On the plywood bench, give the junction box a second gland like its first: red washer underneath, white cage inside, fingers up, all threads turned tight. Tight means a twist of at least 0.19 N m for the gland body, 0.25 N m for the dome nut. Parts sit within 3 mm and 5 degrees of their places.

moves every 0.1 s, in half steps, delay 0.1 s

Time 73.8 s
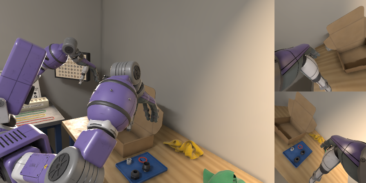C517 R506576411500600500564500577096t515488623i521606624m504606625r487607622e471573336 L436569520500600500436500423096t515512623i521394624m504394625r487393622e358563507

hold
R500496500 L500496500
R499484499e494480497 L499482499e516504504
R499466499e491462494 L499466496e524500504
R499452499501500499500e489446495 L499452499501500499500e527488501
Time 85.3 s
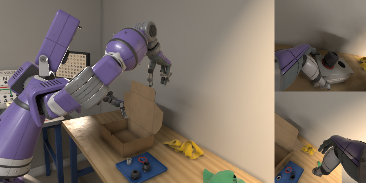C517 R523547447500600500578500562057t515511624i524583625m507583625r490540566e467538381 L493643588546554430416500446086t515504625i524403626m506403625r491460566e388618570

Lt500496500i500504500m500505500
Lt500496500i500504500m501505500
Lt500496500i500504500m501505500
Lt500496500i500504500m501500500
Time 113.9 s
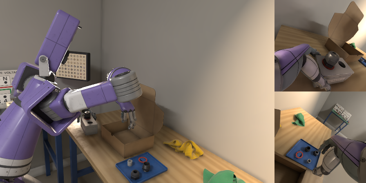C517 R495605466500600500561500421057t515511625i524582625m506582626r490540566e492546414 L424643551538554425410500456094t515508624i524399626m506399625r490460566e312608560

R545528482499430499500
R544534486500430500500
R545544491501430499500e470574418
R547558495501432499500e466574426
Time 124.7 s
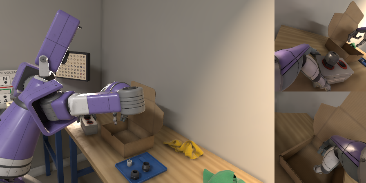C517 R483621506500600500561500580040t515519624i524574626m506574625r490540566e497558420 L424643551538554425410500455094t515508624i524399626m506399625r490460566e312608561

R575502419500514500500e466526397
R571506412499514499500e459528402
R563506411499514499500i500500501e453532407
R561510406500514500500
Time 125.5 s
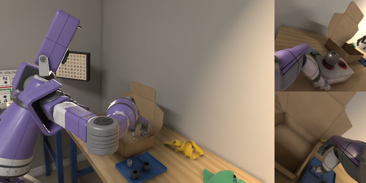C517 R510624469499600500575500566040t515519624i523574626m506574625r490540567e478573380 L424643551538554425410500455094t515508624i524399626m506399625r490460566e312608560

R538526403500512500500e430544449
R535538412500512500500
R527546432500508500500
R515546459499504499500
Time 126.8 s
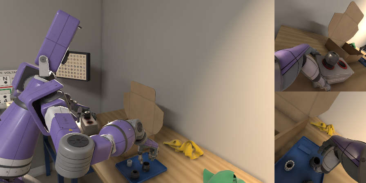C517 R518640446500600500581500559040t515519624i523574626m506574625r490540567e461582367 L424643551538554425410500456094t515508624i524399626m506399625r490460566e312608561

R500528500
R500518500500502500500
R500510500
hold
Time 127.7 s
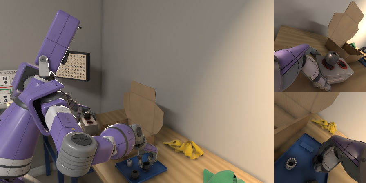C517 R518645446500600500581500558032t515523624i524569626m506571625r490540567e462581368 L424643551538554425410500456094t515508624i524399626m506399625r490460566e312608561

Rt500504500m500495500
Rt500501500i501500500m500495500
Ri500498499m500499500
Rt501510498i499494499m500498499r500500498
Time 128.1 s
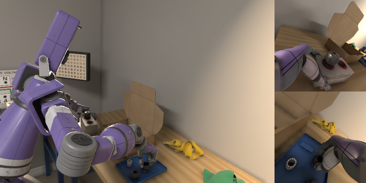C517 R518645446500600500581500558027t515524625i524566626m506566626r490540567e462581368 L424643551538554425410500456094t515508624i524399626m506399625r490460566e312608561

Rt501517496i499491498m500495498r500500497
Rt501514496i499493498r500500497
Rt501515496i499492497m500494497r500500497
Ri498491497m500493497r500500497
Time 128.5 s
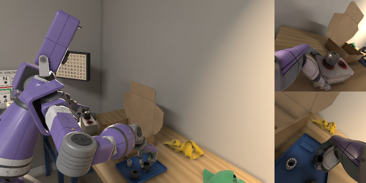C517 R518645446500600500581500558024t515527624i524564626m506567625r490540563e462581368 L424643551538554425410500456094t515508624i524399626m506399625r490460566e312608561

Rt501515496r500500497
Rt502516496r500500497
Rr500501497
Rr500501497
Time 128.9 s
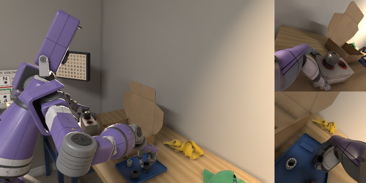C517 R518645446500600500581500558024t515526624i524564625m507566625r490541559e462581368 L424643551538554425410500456094t515508624i524399626m506399625r490460566e312608561

Rt502517495
R500496500t502518495m499492498r500501498
R499478501i499490497m499492497
R499454504500498500500t502518495r500501499
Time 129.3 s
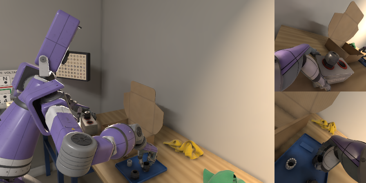C517 R518644446500600500581500558023t515527624i524564625m506566625r490542556e462581368 L424643551538554425410500456094t515508624i524399626m506399625r490460566e312608561

R495428517500494500500t502519494i498490497
R488414536500492500500
R477418561500486500500t502520494i498490497m500492497
R470434580500480500500t502520494i498489497m500491497
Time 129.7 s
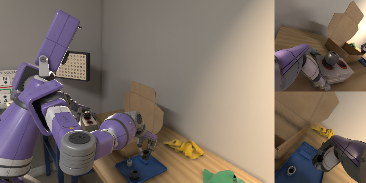C517 R516630451500600500579500561023t515527624i524564625m506566625r490543556e463580368 L424643551538554425410500456094t515508624i524399626m506399625r490460566e312608561

R465450591500476500500
R461462595500476500500
R456470597500476500500
R454474597501474501500
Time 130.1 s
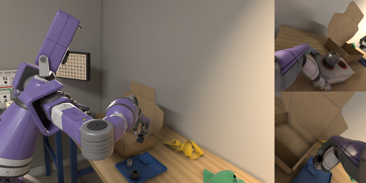C517 R509620470501600500568500574023t515527624i524564626m506566625r490543556e475575377 L424643551538554425410500456094t515508624i524399626m506399625r490460566e312608561

R449480596501474501500e556458571 Le499500499
R445484594500474500500
R438486593500472500500
R432490587501472501500
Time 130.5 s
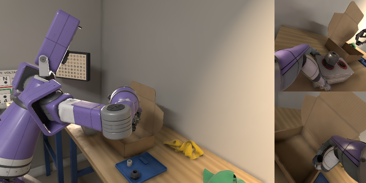C517 R498615490500600500553500585023t515527624i524564626m506566625r490543556e487566391 L424643551538554425410500456094t515508624i524399626m506399625r490460566e312608561

R428490581501474501500
R424492576500472500500e530470587
R416496572500472500500e526472586
R414498567501472501500e517474589
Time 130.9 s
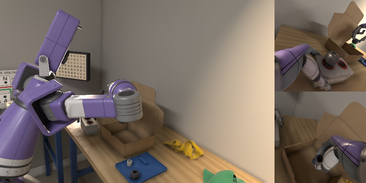C517 R483614507500600499534501594023t515527624i524564626m506566625r490543556e495560409 L424643551538554425410500456094t515508624i524399626m506399625r490460566e312608561

R408502561501474501500e514480589
R406502557501474501500e509484592
R402506553500474500500e505488596
R402508550500474500500e499488596
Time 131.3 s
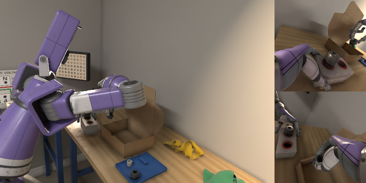C517 R463614519500600500516500599023t515527624i524564626m506566625r490543556e498555428 L424643551537554425410500456094t515508624i524399626m506399625r490460566e312608561

R400512546501474501500e493496596
R402516541501474501500e488502596
R407524536501476501500e485508591
R426532528501482501500
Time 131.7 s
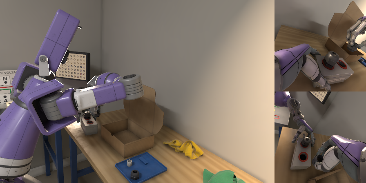C517 R443617528500600500498500600023t515527624i524564626m506566625r490543556e496554449 L424643551538554425410500456094t515508624i524399626m506399625r490460566e312608560

R452538518500488500500
R478532509
R494520503
R500508500501500501500
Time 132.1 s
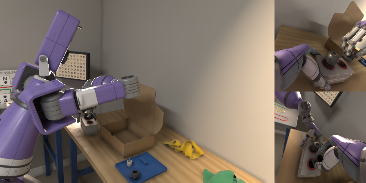C517 R434624532500600499490501600023t515527624i524564626m506566625r490543556e494558461 L424643551538554425410500456094t515508624i524399626m506399625r490460566e312608560

Rt501520494i498488496
hold
R500502500t501523493i498486496m500489496
R497512500t502526491i498485495m500488495
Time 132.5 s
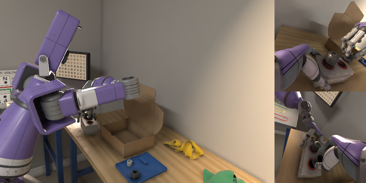C517 R434624532500600500490500600023t514527624i524564625m506566625r490543556e494559461 L424643551538554425410500456094t515508624i524399626m506399625r490460566e312608560

R497522500
R497524500t503526491
R499520501
R500514500
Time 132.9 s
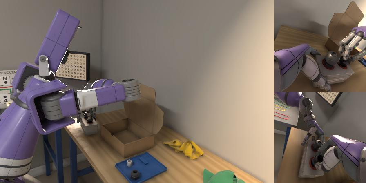C517 R433628532500600500490500600022t514527624i524563625m506566625r490543556e494562462 L424643551538554425410500456094t515508624i524399626m506399625r490460566e312608560

R500510500
R501508499
R500508500500506500500t504526491
R501506501499544499500
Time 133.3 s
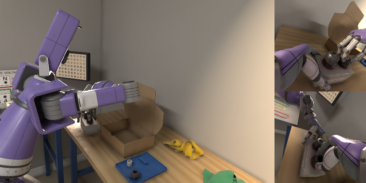C517 R433630532500600500491500600022t514527624i525562625m506566625r490543556e495564462 L424643551538554425410500456094t515508624i524399626m506399625r490460566e312608560

R501506501499588499500e472514570 Lt500497500i500502500m500503500
R503506503500612500500 Lt500495500i500504500m500505500
R504504501500616500500t505527491 Li500504500m500505500
R503504500499618499500e431520600 Lt500496500i500504500m500505500
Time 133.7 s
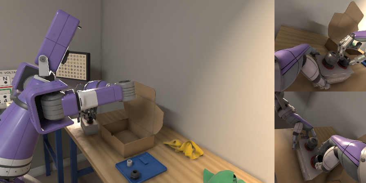C517 R434631532499600500548500588022t513527624i525562625m506566624r490543556e490566474 L424643551538554425410500456086t515503625i524403626m506402625r490460566e312608560

R503504500499618499500e427516590 Lt500496500i500504500m500505500
R503504500499616499500 Lt500495500i500504500m500505500
R503504497499616499500e442518558 Lt500496500i500503500m500505500
R503504497499616499500e446494548 Lt500496500i500503500m500501500
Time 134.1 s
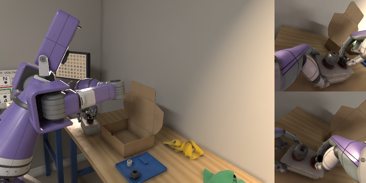C517 R434631533499600500597501524022t514527624i525562625m506566624r490543556e477570491 L424643551538554425410500456075t515498625i524407626m506408625r490460566e313608561

R503504497499616499500e454478536 Lt500501500i500504500m500499500
R503504497499616499500e464484526 Lt500499500i500499500m500501500
R501502496499614499500e476496516 Lt500488500i500504500m500507500r500500499
R501502496500616500500 Lt501476499i499509500m500512499r500500497
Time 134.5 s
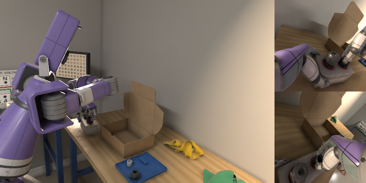C517 R435631532500600500584500446022t514527624i525562625m506566624r490543556e467568499 L424643551538554425410500456074t515498624i524408626m506409625r490460566e312608561

R501502496500618500500t506527490 Lt502469497i499514500m500515498
R501502496499616501500 Lr500500497
R500502494499614501500 Lt502469497i499516500m499517498r500500497
R499502496499616501500 Lr500500497
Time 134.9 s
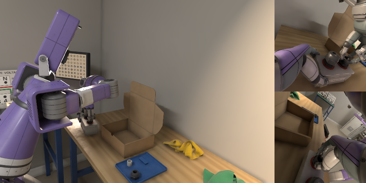C517 R435631532500600500517500402022t515527624i525562625m506566624r490543556e468572498 L424643551537554425410500456070t515495624i524410625m507410625r490460562e313608560

R499502496500616500500e549512461 Lr500500497
R497502497500616500500
R497500497500616500500 Li499515500r500499497
R499500499501618501500
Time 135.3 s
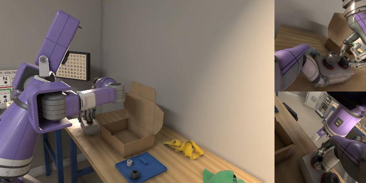C517 R434631531501600500440501420022t516527624i525562625m506565624r490543556e477575491 L424643551537554425410500456070t515495625i524410626m506410625r490459559e312608561

R499500499500610503500
R499498499500572503500 Lr500499499
R497496500
hold
